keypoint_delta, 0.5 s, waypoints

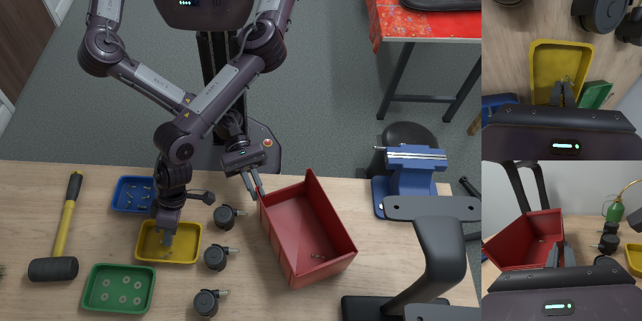R 7 836 451, 35 18 -92, -94 3 -35, 9. L -218 902 363, -20 90 -39, -1 -40 -92, 5. Camera 936, -3 83 55, 100 4 0

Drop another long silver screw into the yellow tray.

R500500500496500499505500502 L499503500500497496500501504
